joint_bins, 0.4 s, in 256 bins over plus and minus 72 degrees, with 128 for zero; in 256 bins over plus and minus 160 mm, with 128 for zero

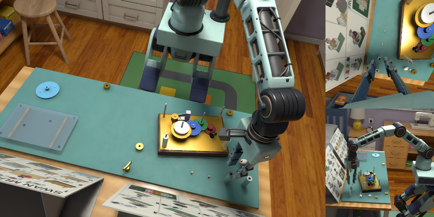R joints -25 50 -3 62 3 68 84, 615 249 118, 0 0 -100, -89 -46 0, 29. Torso joints 279. Base. Camera 980 57 772, -61 -7 -79, -22 97 9

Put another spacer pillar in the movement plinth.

128 131 128 130 128 124 128 53 128 128 128 128
